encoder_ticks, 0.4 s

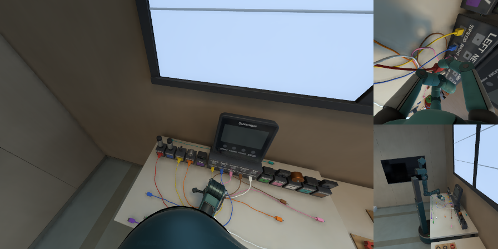R joints 40 -10 123 2 -110 11, 327 -219 92, 45 -49 -74, 45 -59 67, 25, tips 0 30 107, 13 7 149, -16 9 150. Torso joints 830. Base. Head -8 45. Camera 110 -12 848, 70 -10 -71, -14 -99 0
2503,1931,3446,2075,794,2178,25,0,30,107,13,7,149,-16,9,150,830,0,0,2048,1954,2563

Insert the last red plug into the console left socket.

2459,2014,3389,2083,779,2032,10,0,29,106,-7,-4,135,4,-3,138,830,0,0,2048,1954,2563
